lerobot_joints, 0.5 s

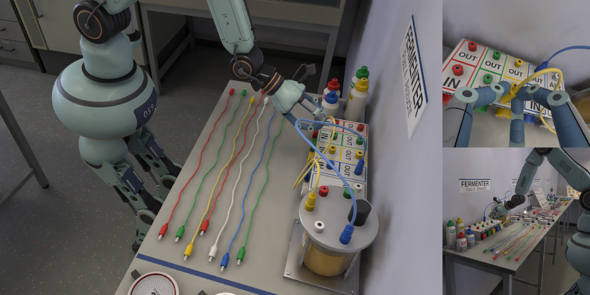R joints 6 34 118 -4 -36 98, 623 -56 152, 84 -5 -54, -12 -99 -9, 6, tips 0 -17 146, 5 5 142, -7 6 144. Torso joints 289. Base. Camera 602 -827 756, -23 69 -69, 95 31 -1
{"j1.pos": 5.7, "j2.pos": 33.7, "j3.pos": 117.8, "j4.pos": -3.6, "j5.pos": -36.1, "j6.pos": 98.5, "grip.pos": 4, "thumb_x.pos": 0.0, "thumb_y.pos": -16.9, "thumb_z.pos": 145.9, "index_x.pos": 4.6, "index_y.pos": 5.5, "index_z.pos": 142.2, "middle_x.pos": -6.9, "middle_y.pos": 5.8, "middle_z.pos": 143.7, "t1.pos": 288.7, "forward.pos": 0.0, "left.pos": 0.0, "turn_left.pos": 0.0}

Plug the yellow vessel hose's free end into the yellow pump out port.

{"j1.pos": 9.0, "j2.pos": 44.9, "j3.pos": 108.1, "j4.pos": -11.5, "j5.pos": -53.0, "j6.pos": 90.4, "grip.pos": 8, "thumb_x.pos": 0.0, "thumb_y.pos": 7.6, "thumb_z.pos": 131.9, "index_x.pos": -14.9, "index_y.pos": -8.5, "index_z.pos": 125.2, "middle_x.pos": 16.7, "middle_y.pos": -9.7, "middle_z.pos": 123.7, "t1.pos": 288.7, "forward.pos": 0.2, "left.pos": 0.0, "turn_left.pos": 0.0}
